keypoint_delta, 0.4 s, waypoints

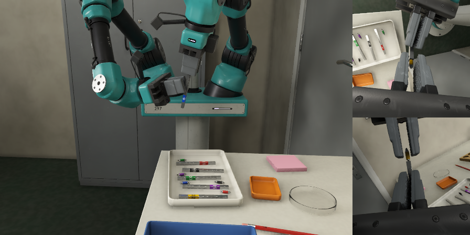R 13 152 793, 84 -22 -49, -46 20 -87, 6. L 36 105 770, -16 94 30, 33 -24 91, 12. Camera 347, 0 29 96, 100 0 0

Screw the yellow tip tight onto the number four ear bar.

R500500500497501495502498504 L500499501495502493504500503
